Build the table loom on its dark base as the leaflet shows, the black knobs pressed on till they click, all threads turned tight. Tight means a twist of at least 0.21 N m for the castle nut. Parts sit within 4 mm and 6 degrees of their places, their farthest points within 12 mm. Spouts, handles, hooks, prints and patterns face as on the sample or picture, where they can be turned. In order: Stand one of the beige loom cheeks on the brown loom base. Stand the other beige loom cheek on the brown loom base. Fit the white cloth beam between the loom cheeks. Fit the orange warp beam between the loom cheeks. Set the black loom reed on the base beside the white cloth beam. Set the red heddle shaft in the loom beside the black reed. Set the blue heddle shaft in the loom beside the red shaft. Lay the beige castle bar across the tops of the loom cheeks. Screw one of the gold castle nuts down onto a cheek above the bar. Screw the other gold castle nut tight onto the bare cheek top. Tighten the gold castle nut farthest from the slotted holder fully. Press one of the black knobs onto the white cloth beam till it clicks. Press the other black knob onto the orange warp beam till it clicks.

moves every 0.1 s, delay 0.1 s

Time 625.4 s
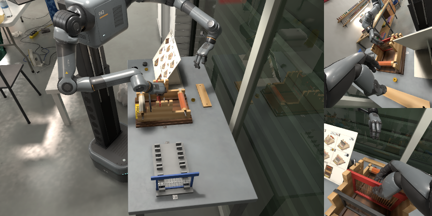C545 R497741517501590544599492515016t516530623i525563625m506562624r487541559e384694480 L565721561503599489566506575052t517488624i527419625m506419625r487460566e518645634

Ri500501500r500499505
hold
Rr500500502
R500499500
hold
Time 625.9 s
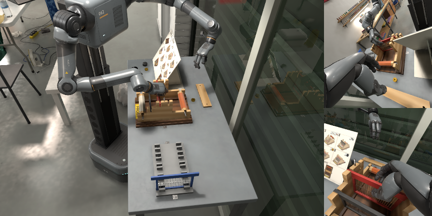C545 R497741517501590544599492515027t516525623i525569625m506568624r487540566e384694480 L565721561503599489566506575052t517488624i527419625m506419625r487460566e518645634

R500498500
hold
hold
hold
R500492500
R500482499
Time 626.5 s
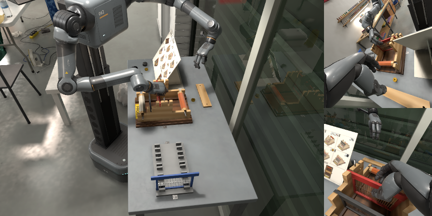C545 R497740517501590544599492515026t516525623i525569625m506568624r487540566e384694480 L565721561503599489566506575052t517488624i527419625m506419625r487460566e518645634

R500473493500502500500
R501467487500505500500
R501467476501510500500
R502471464501514501500
R503480457500515501500
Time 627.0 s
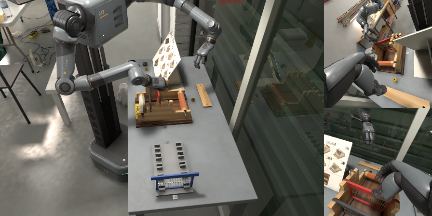C545 R498726511505590544599492506026t516525623i525569625m506568624r487540566e382693478 L565721561503599489566506575052t517488624i527419625m506419625r487460566e517645634

R504488453500515500500
R504495450500516500500
R505499450500516500500
R505500450499516501500
R504500449499516501500
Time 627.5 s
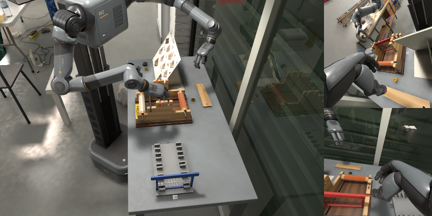C545 R500719485517589542597493477026t516525623i525569625m506568624r487540566e379692477 L565721561503599489566506575052t517488624i527419625m506419625r487460566e518645634

R504500449500516500500
R504500450500516500500
R504501451499515500500
R504503453499515500500
R504506455500515500500
